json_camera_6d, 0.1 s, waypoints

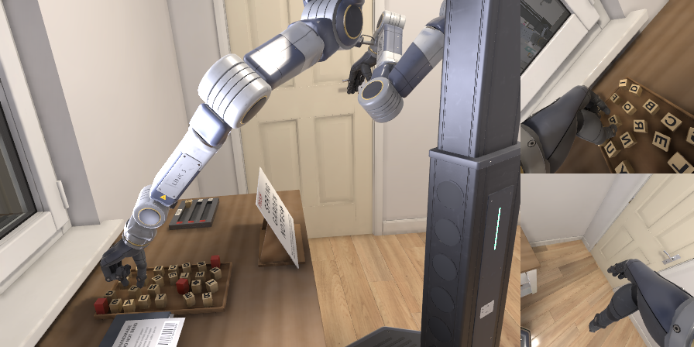R 348 -280 1287, 11 93 34, -46 -26 85, 96, tips 15 -12 123, 21 106 124, 4 106 125, -13 107 122, -28 104 102. L -298 252 875, 10 94 34, 95 2 -32, 13, tips 15 -27 124, 15 -67 126, 7 -43 74, -10 -40 66, -21 -39 60. Base. Camera 550, -10 -93 -34
{"right": {"position": [0.348, -0.280, 1.287], "rotation": [-0.884, 0.246, -0.398, -0.456, -0.261, 0.851], "gripper": 0.096, "thumb": [0.015, -0.012, 0.123], "index": [0.021, 0.106, 0.124], "middle": [0.004, 0.106, 0.125], "ring": [-0.013, 0.107, 0.122], "little": [-0.028, 0.104, 0.102]}, "left": {"position": [-0.298, 0.252, 0.875], "rotation": [0.304, -0.354, 0.885, 0.948, 0.015, -0.319], "gripper": 0.013, "thumb": [0.015, -0.027, 0.124], "index": [0.015, -0.067, 0.126], "middle": [0.007, -0.043, 0.074], "ring": [-0.010, -0.040, 0.066], "little": [-0.021, -0.039, 0.060]}, "base": [0.000, 0.000, 0.000]}

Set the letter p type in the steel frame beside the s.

{"right": {"position": [0.347, -0.280, 1.286], "rotation": [-0.884, 0.245, -0.398, -0.456, -0.261, 0.851], "gripper": 0.096, "thumb": [0.015, -0.012, 0.123], "index": [0.021, 0.106, 0.124], "middle": [0.004, 0.106, 0.125], "ring": [-0.013, 0.107, 0.122], "little": [-0.028, 0.104, 0.102]}, "left": {"position": [-0.297, 0.259, 0.877], "rotation": [0.299, -0.353, 0.886, 0.949, 0.010, -0.317], "gripper": 0.013, "thumb": [0.015, -0.028, 0.124], "index": [0.015, -0.067, 0.126], "middle": [0.007, -0.043, 0.074], "ring": [-0.010, -0.040, 0.065], "little": [-0.022, -0.039, 0.059]}, "base": [0.000, 0.000, 0.000]}
